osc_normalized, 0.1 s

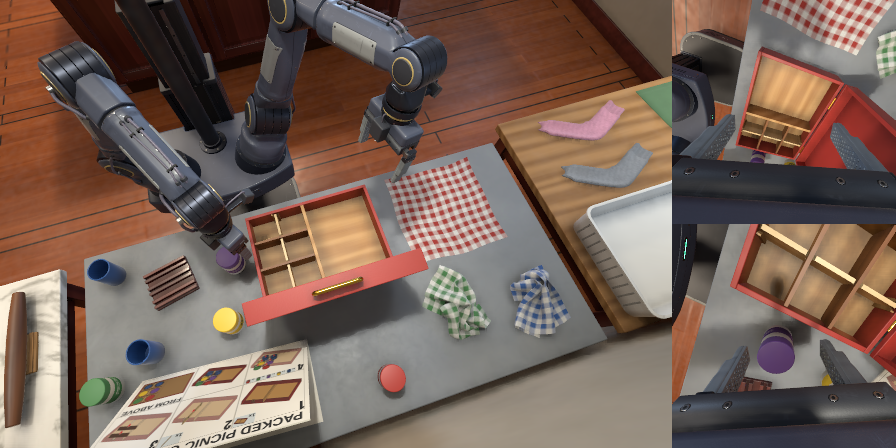R 405 32 935, 0 0 -100, 85 53 0, 81. L 380 406 1112, 6 -20 -98, 96 26 0, 110. Base. Camera 745 204 1730, -37 10 -93, 30 95 -2

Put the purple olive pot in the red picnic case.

[0.009, -0.058, -0.021, 0.005, 0.003, 0.086, -0.46, 0.000, 0.000, 0.000, 0.000, 0.000, 0.000, -1.00, 0.000, 0.000, 0.000]
